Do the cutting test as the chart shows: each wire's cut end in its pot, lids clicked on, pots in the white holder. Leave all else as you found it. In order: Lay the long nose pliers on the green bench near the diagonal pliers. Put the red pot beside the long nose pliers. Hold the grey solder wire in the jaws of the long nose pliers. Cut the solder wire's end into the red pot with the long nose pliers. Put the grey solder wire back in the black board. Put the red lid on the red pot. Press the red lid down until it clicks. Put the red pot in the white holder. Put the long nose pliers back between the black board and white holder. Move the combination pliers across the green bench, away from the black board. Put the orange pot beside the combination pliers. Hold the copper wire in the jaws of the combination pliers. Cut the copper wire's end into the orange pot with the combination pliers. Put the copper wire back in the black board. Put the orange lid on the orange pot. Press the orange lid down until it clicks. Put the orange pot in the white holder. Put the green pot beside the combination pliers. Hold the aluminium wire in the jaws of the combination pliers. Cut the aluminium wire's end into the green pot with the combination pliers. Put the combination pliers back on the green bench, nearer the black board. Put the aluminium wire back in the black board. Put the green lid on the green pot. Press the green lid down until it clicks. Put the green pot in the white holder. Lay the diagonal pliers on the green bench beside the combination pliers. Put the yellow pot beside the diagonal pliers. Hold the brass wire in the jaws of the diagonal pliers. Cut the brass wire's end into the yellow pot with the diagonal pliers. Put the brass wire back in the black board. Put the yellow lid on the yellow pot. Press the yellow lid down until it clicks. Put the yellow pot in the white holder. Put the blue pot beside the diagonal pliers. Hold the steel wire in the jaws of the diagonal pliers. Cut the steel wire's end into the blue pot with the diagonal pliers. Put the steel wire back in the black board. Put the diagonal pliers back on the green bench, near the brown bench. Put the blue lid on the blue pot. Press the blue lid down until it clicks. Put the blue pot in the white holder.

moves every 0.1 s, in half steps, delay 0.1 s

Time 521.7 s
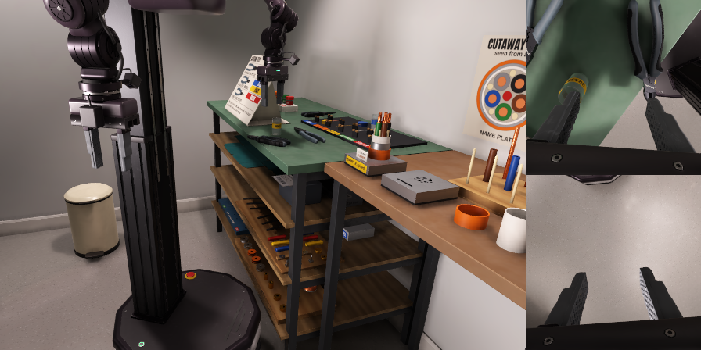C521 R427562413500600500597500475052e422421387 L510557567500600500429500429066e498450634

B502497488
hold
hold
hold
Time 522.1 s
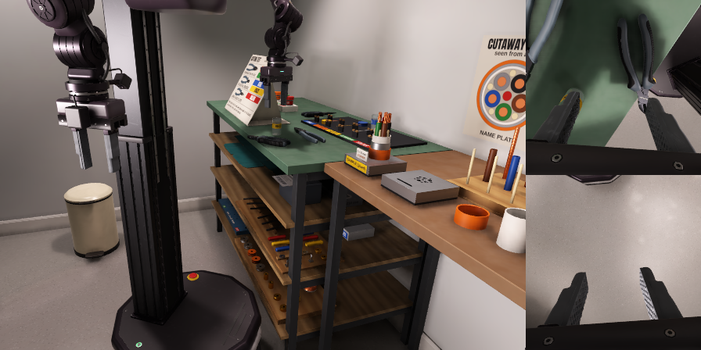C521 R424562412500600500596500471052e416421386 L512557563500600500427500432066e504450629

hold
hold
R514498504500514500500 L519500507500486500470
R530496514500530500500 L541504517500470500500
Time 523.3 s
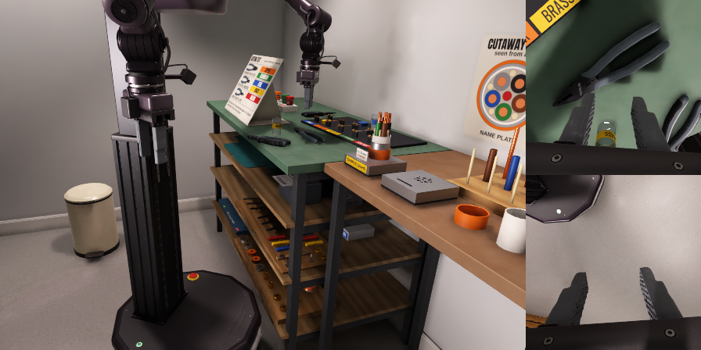C521 R448559421500600500567500426052e414430384 L543559576500600500473500404036e507450627

R558494521500534500500 L576506530500466500500
R556494523500536500500 L574506528500466500500
R554496522500536500500 L574506528502466499500e530508477
R550496521500534500500 L573506530502466499500e535506473
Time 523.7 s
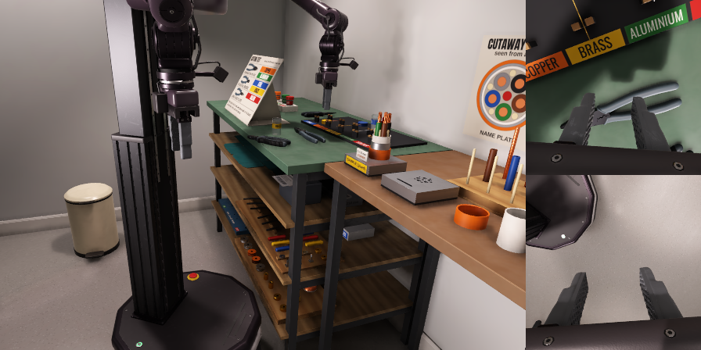C521 R461558426500600500545500411052e417442382 L561561582500600500499500400036e512452623

R540494516500534500500 L572504528500466500500
R529496512500532500500 L568504526499466498500
R514498507500520500500 L555502521500466497500
L540502516502468499500
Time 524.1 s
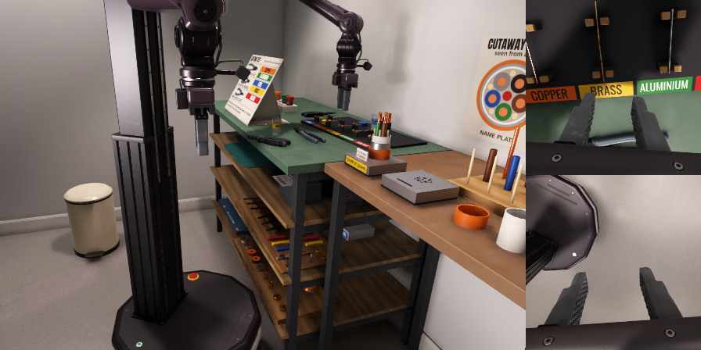C521 R470557430500600501523500403052e421453382 L577563588500600500526500403036e519454618

R497500500 L521500509500480500500
R497500500
hold
L497498500502500499500
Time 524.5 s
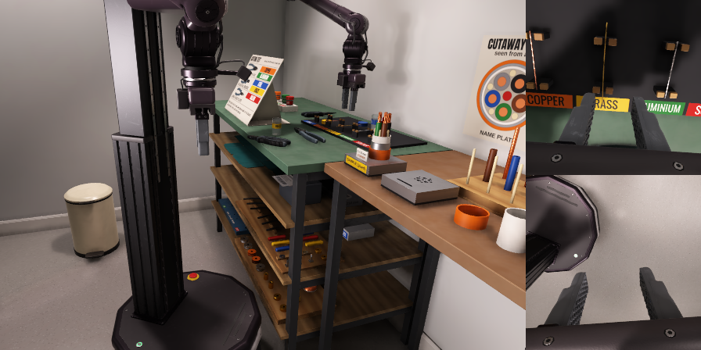C521 R470557430500600500522500402052e422454382 L581563590500600500537500407036e522456615

hold
hold
L510526515500500500476
L523552527500498500500
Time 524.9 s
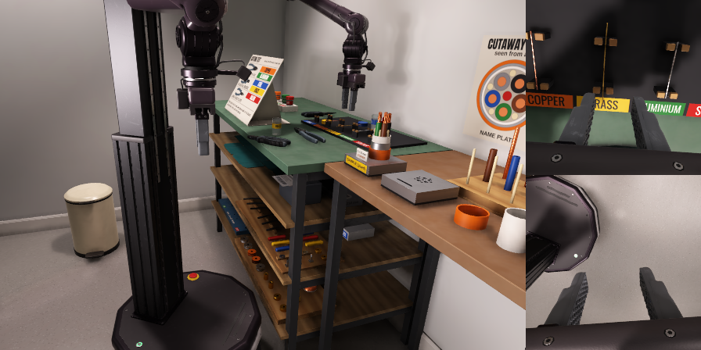C521 R470557430500600500522500402052e422454382 L581564590500600500537500407036e522456615

L522560526
L516554518500498500500
L506548510
L501540504
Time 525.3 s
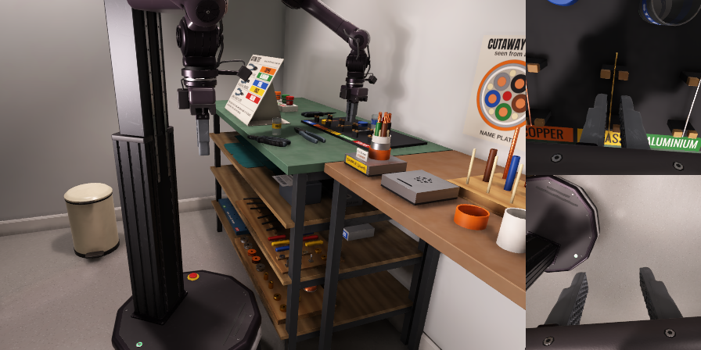C521 R470557430500600500522500402052e422454382 L586577595499600500539500408012e526463607

L497522503
L497504500
hold
hold
hold
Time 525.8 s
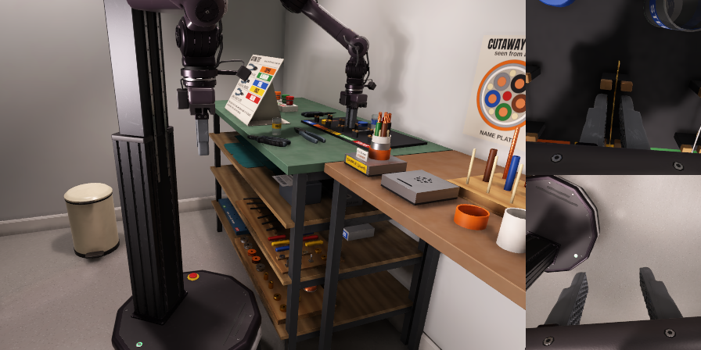C521 R470557430500600500522500402052e422454382 L586581596500600500539500408012e527466604

hold
hold
L497496500
hold
hold
hold
L497498500500500500497
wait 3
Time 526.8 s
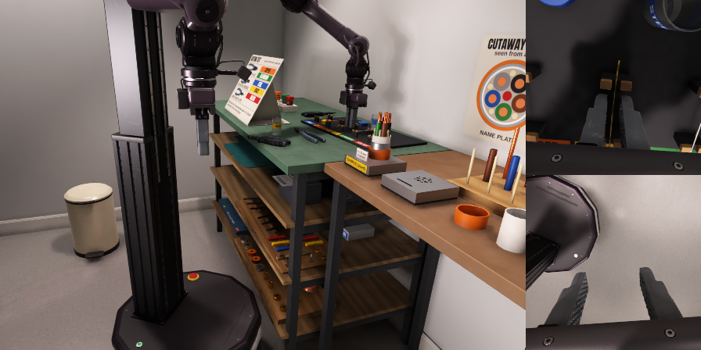C521 R470557430500600500522500402052e422454382 L586581596499600500539500408012e527466604

hold
L497498500500500500497
hold
L497498500499500498497
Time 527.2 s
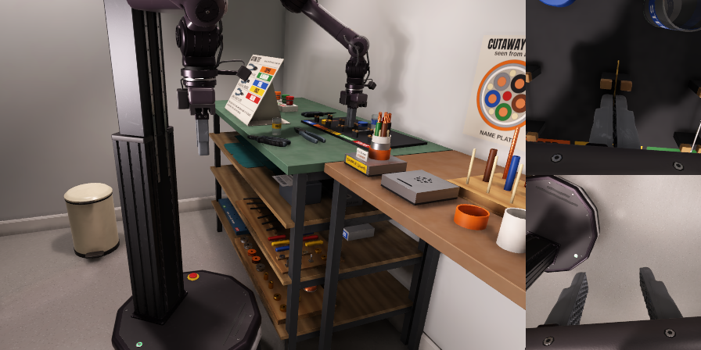C521 R470557430500600500522500402052e422454382 L586581595499600500539500408001e527466604

hold
hold
hold
hold
R510502515500484500460 L499464498
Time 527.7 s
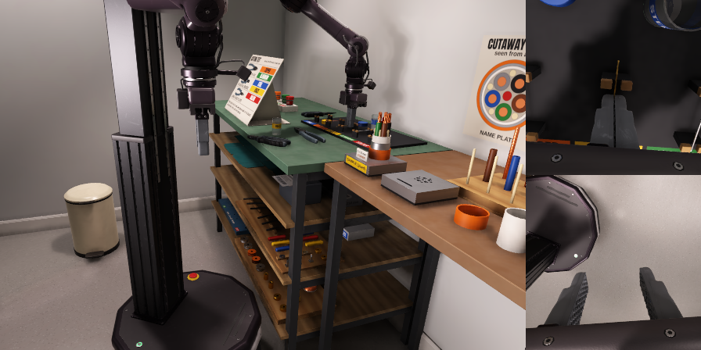C521 R470557430500600500522500402052e422454382 L586581596500600500539500408000e527466605

R523504530500468500460 L495430497502502499500e491458532
R534504539499464498460 L478426487503504495500e475450548
R539506545499464498500 L461440473505510488500
R542508551500462500460 L456458467507516481500
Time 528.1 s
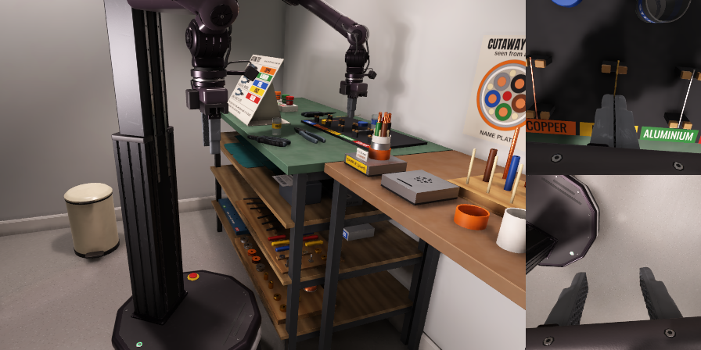C521 R475558435500600500540500408049e427463383 L584570594502600501538500407000e524459612

R544508554500462500465e576566524 L453472464508520475500
R546506553500464500500e589548526 L452480460508522472500
R546506553500464500500e592530524 L451482458506522471500
R544508552500464500500e592518527 L451482458505522469500
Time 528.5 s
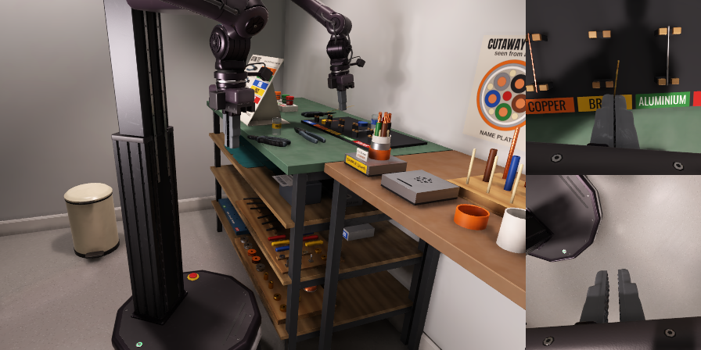C521 R485560447500600500564500423002e442476388 L575562586520598505524500403000e513453623

R544508552500462500500e593510528 L451480458504522470500
R543506553500462500500e591502532 L451480458501524470500
R543506553499464498500e591494535 L452480457501524470500
R544506552499464498500e589486539 L451480455501522470500
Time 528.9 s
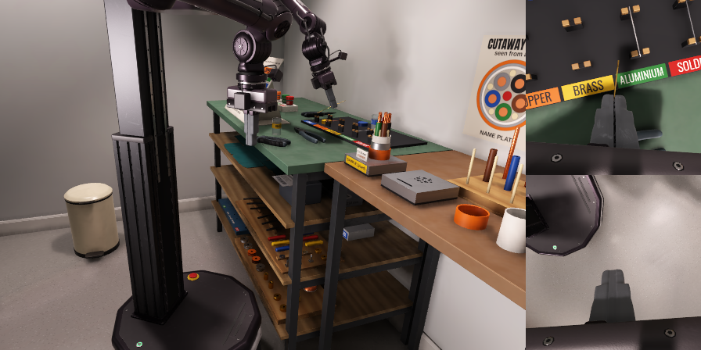C521 R495561459500600500583500445000e462479395 L564559577543590503507500400000e503450629

R544506552500464500500e585480540 L451480455499522469500
R543506550502464499500e578476544 L452478457497522469500
R540506547500466500500e573474548 L455476457495520470500
R540506547500466500500e569468549 L455476457495520470500
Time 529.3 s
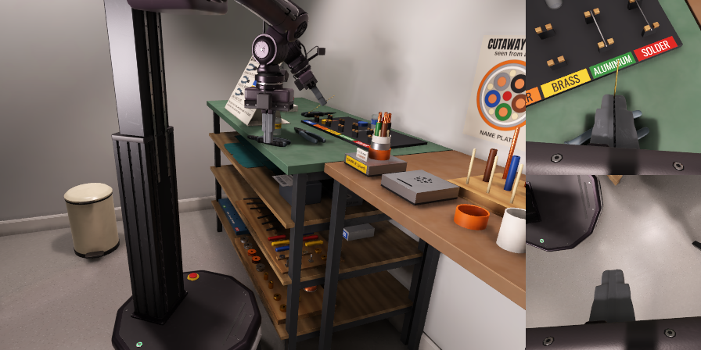C521 R505563471500600500596500470000e481475404 L554554568562579494490500401000e497449632

R540506547502464499500e560472551 L452476454494522468500
R534504539502464499500e542484543 L452476454492522470500
R525502529500464500500e529492533 L451476452491522468500e510560481
R513502515500476500500 L448474449490524467500e497562484
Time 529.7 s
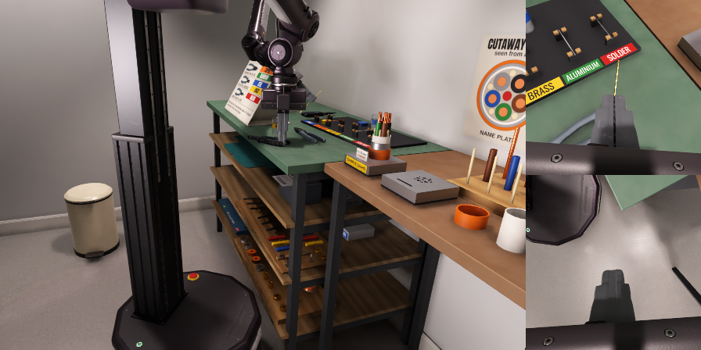C521 R514565481500600500600500497000e494470415 L543550559575564480475500403000e500457629

R502500506 L446474449488524468500e487560485
L447474451487522469500e480554489
L447474451488522471500e474548491
L445476452486522472500e472542492
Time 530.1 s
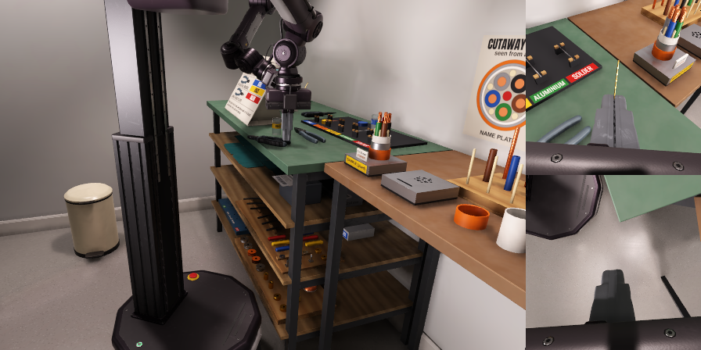C521 R516565483500600500600500508000e496469417 L532544548582543462458500409000e498470626

L444476453484522472500e469538492
L445476455482522473500e468534493
L449476457482522476500e468526496
L455478463482524476500e469520498
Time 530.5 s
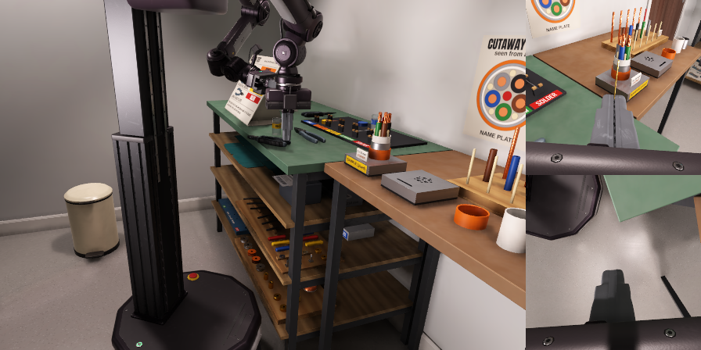C521 R516565483500600500600500508000e496469418 L520539538581521445444500417000e491478625

L464482470480522477500e473516497
L477490483487516485500e485512497
L491496492495506494500e494504500
hold
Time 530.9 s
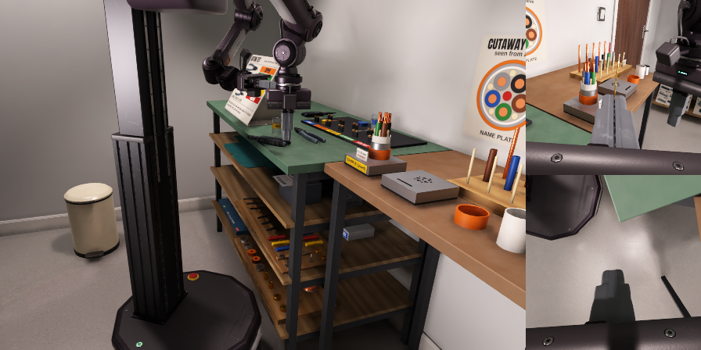C521 R516565483500600500600500508000e496469418 L513536532573501432432500427000e485482624

L499498498
R496500498
hold
hold
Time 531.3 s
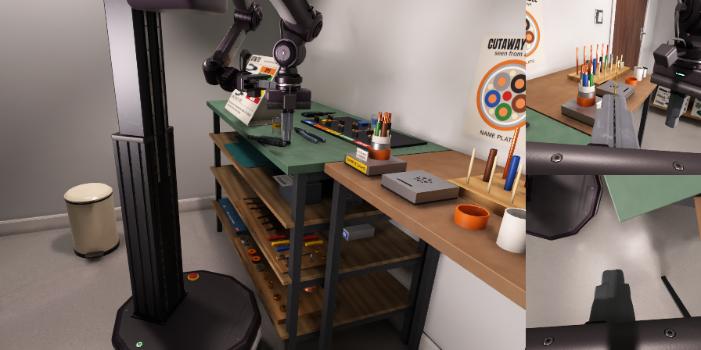C521 R516565483500600500600500508000e496469417 L513536532573500432432500427000e485482624

R496500498
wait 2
R497498497
B500500504
B500500512
B500499522
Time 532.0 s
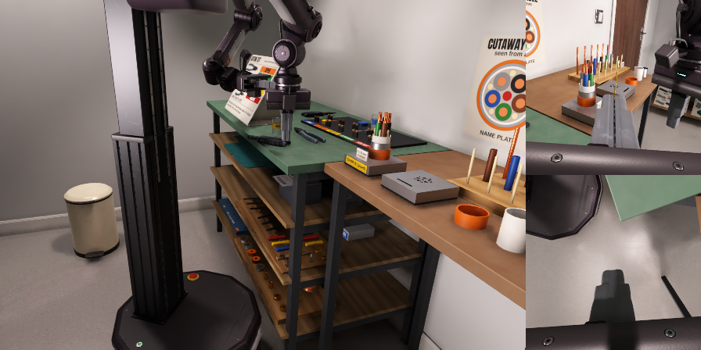C521 R516565483500600500600500508000e496469417 L513536532573500432432500427000e484482624

B500498532
B501497541
B501497549
B501496556
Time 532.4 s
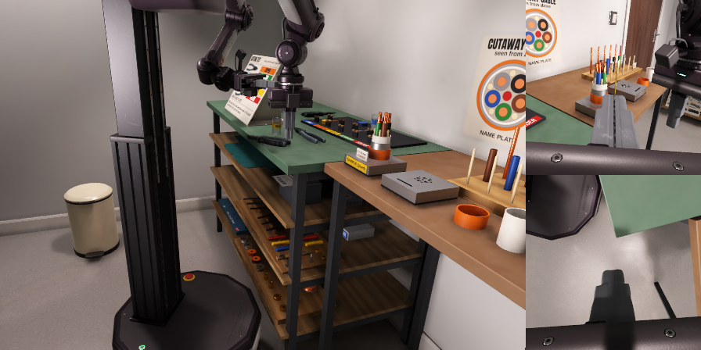C521 R519565490500600500598500517000e505469423 L511536539579500439439500421000e474482627

B501496563
B501496568
B501496572
B501495576
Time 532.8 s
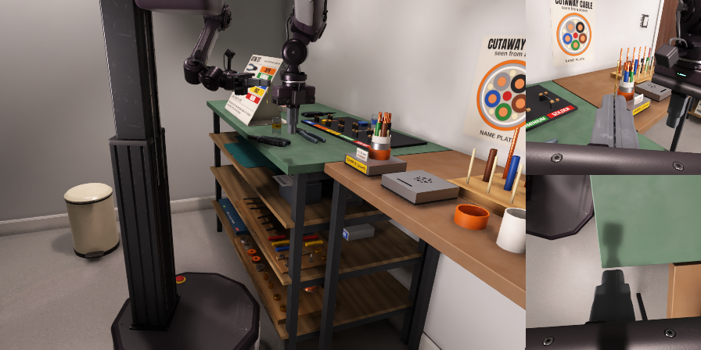C521 R522565504500600500593500536000e521469435 L505536550589500455455500411000e452482631

B501495578
B501495579
B501495578
B501495577
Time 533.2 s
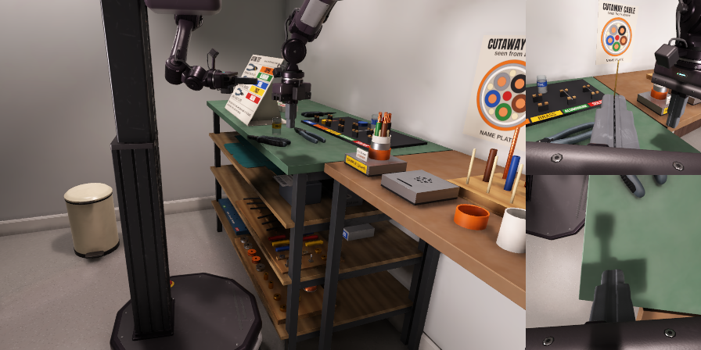C521 R521565522500600500582500557000e537469455 L494536563598500478478500402000e423482629

B501495574
B501495569
B501496564
B501497558
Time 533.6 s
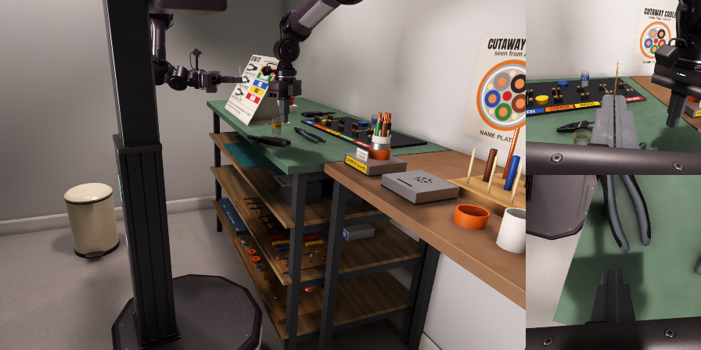C521 R517565539500600500567500574000e548469478 L481536573600500501501500400000e397482620

B501497550
B501497542
B501498534
B500498525
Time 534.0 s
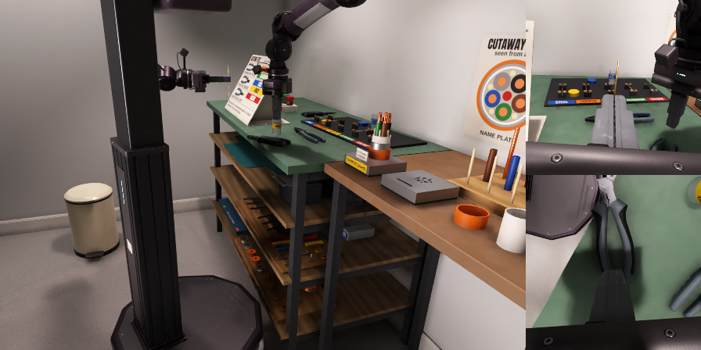C521 R512565550500600500554500584000e552469494 L471536578599500517517500401000e381482611

B500499515
hold
hold
L500504497 B500500500
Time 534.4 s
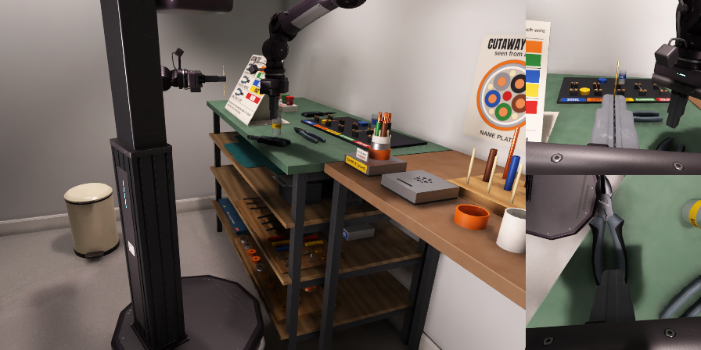C521 R510565554500600500550500587000e553469500 L468536579598500522522500402000e376482608

L502526496e497514484
L502552496e491528465
L500576494e491540450
L502588493500502500500e492546438
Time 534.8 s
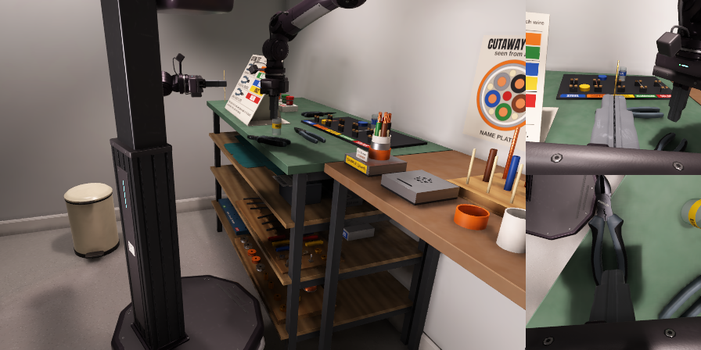C521 R510565554500600500550500587000e553469500 L468542579598500522522500402000e375486604

L502590493e499548435
L502588496e513548439
L503576497e515542444
L502558496e513532454
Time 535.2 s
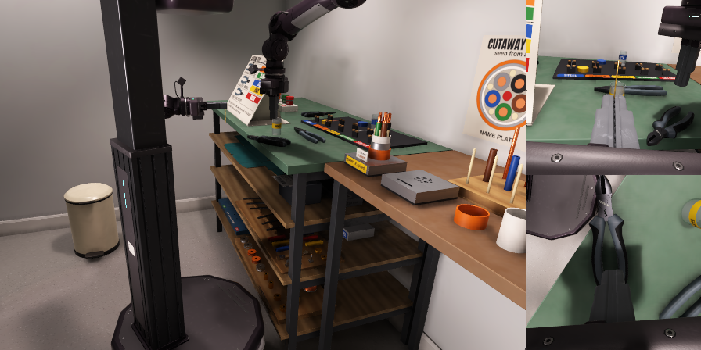C521 R510565554500600500550500587000e553469500 L469561578598499521521500402000e376496590

L499532496e508516475
L500510497
hold
hold
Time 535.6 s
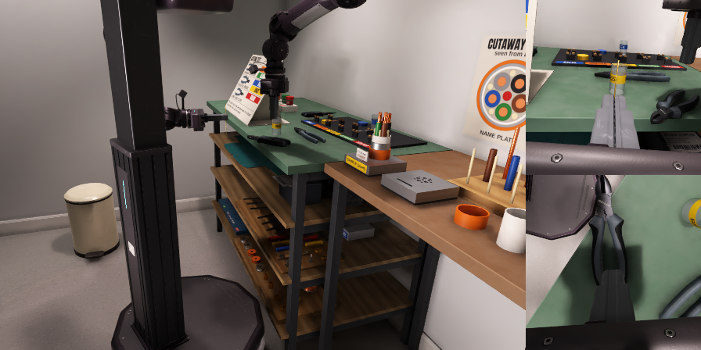C521 R510565554500600500550500587000e553469500 L469570578598500521521500402000e377501583

hold
hold
L500498497
hold
L500500497
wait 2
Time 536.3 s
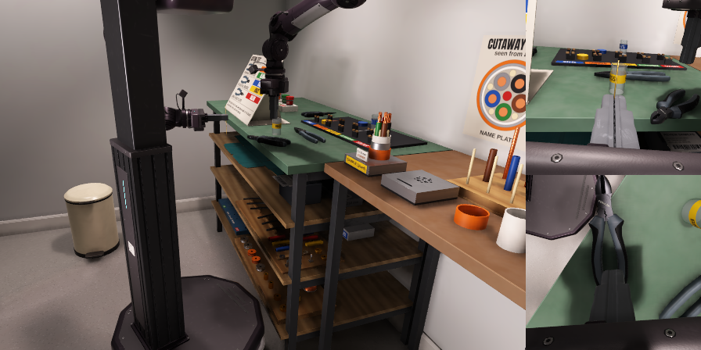C521 R510565554500600500550500587000e553469500 L469570578598500521521500402000e377501583

L500498497
R505510493
R514532485
R519550479500502500500
R522560476
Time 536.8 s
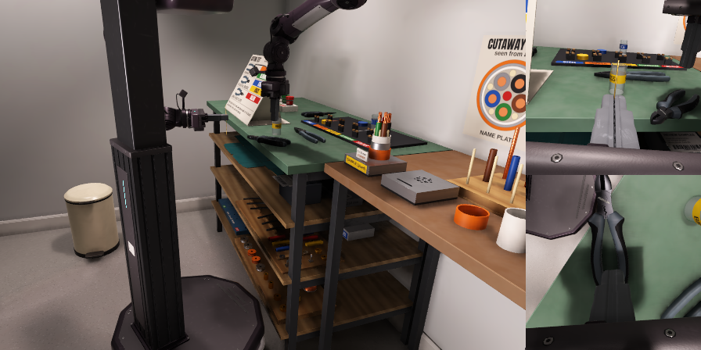C521 R511568553500600500550500587000e553471499 L469570578598500521521500402000e378501583

R517556480
R512546487
R506538492501502502500
R502534496
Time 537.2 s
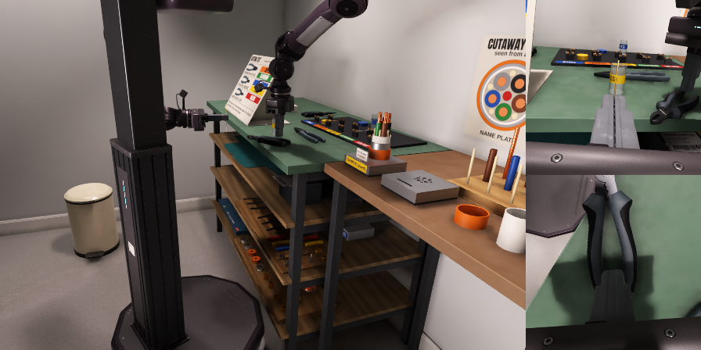C521 R515581549500600500551500586000e552475495 L469570578598500521521500402000e378501583

R500526497500500500500
hold
R499502498
hold
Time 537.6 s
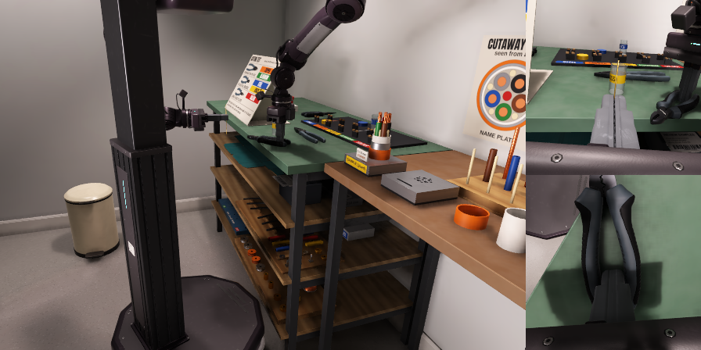C521 R516586549500600500551500586000e550478495 L469570578598500521521500402000e378501583

hold
hold
hold
R500496500
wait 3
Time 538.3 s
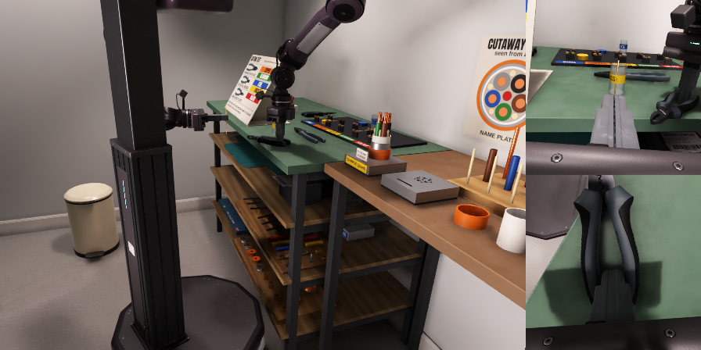C521 R516586549500600500551500586000e550478495 L469570578598500521521500402000e378501583

R499500498500500500528
hold
hold
hold
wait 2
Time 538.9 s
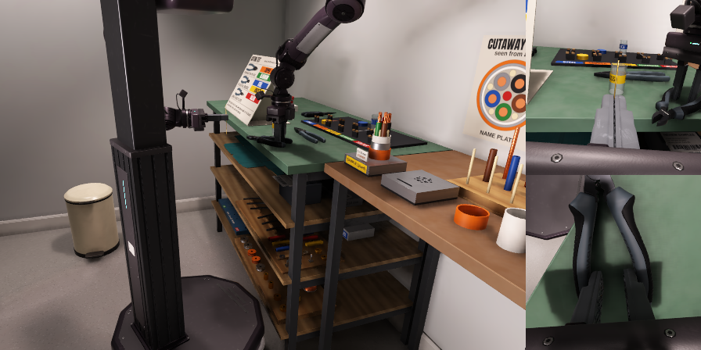C521 R516586549500600500551500586027e550478495 L469570578598500521521500402000e378501583

R500498497
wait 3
R499476498
R499456498
R500468497e510482499
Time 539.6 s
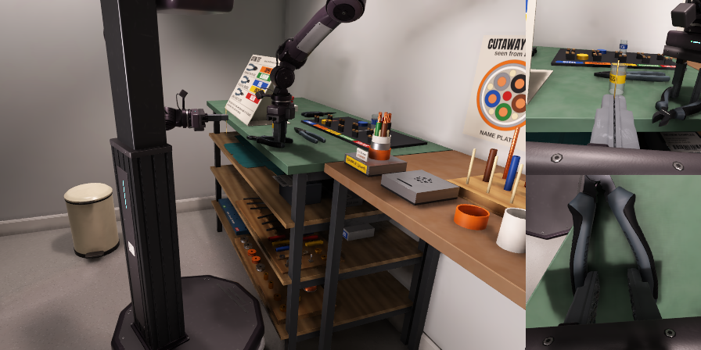C521 R515584549500600500551500586028e551477495 L469570578598500521521500402000e378501583

Re505488503
hold
hold
R491482502508500512540
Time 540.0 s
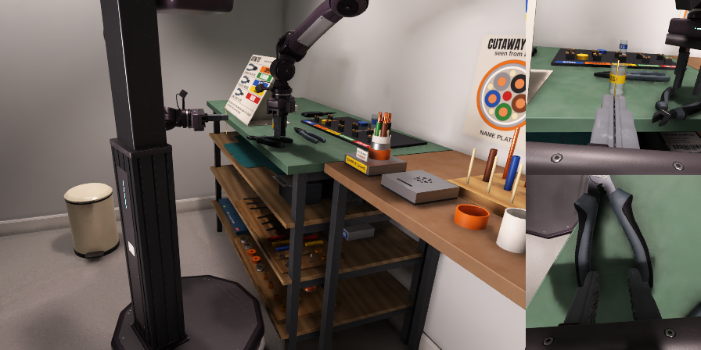C521 R516580549500600500551500586028e552474495 L469570578598500521521500402000e378501583

R484464506515500524540
R490454503518500530540
R499456498516500528540
R503472497512500516540
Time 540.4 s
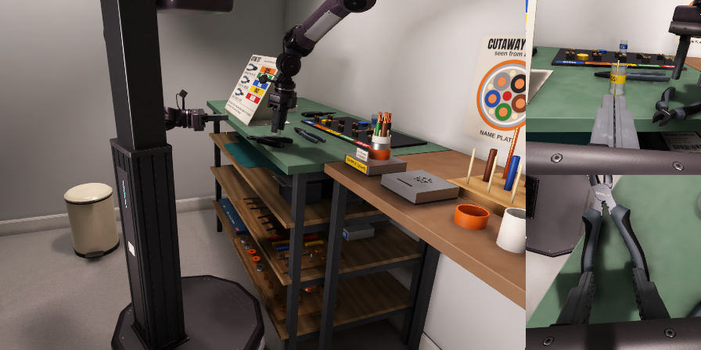C521 R513574550485599508551500586045e556472486 L469570578598500521521500402000e378501583

R499490498505500506540
R497498500501500502536
hold
hold
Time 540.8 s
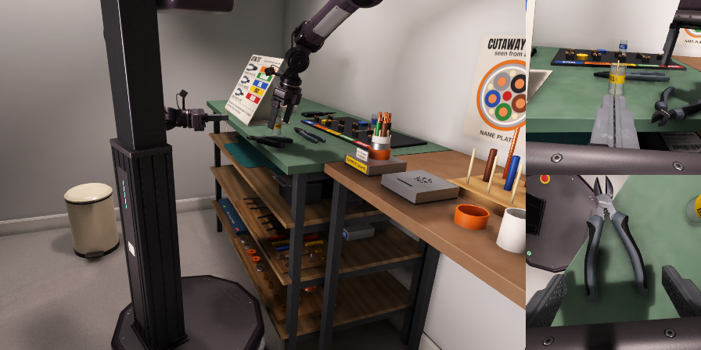C521 R514570550478596514551500586103e558470480 L469570578598500521521500402000e378501583

hold
hold
R499498498
R500500497 L502500496
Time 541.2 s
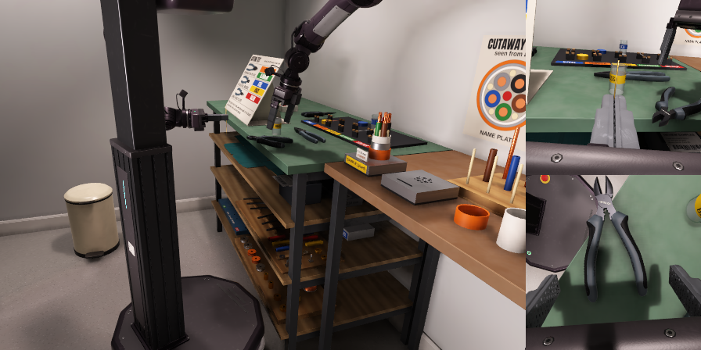C521 R514570550478597514551500586110e558470480 L469570578598500521521500402000e378501583

R513512491504498507500 L520510483
R530528482509496516500 L541520468500498500500
R537536479511494519500 L557526456500496500500
R534538478512494516500 L562528452500496500500
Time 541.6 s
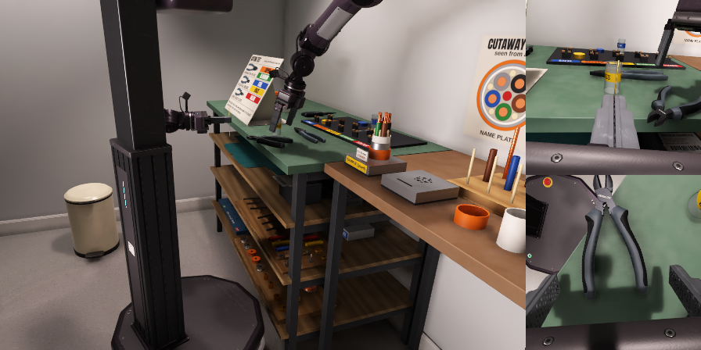C521 R517573549472595516550500587110e558471476 L474572575598500521521500402000e381504580

R523536483508496512500 L554520459
R511534491 L539512472500498500500
R502532499 L518506487
R498528501 L503500497
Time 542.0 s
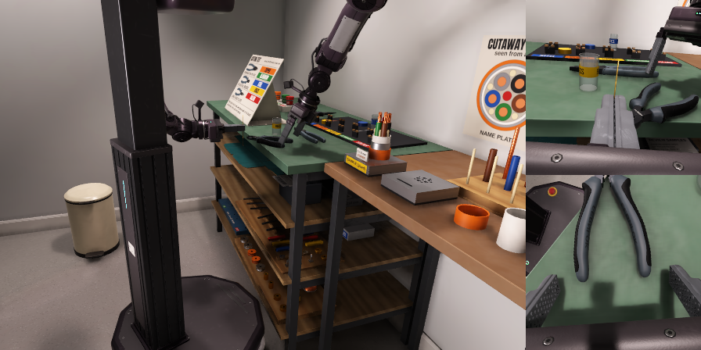C521 R523582545462591520547500588110e557473472 L486577566597500524524500403000e389510571

R498516501
hold
R499498498 L499500498
hold
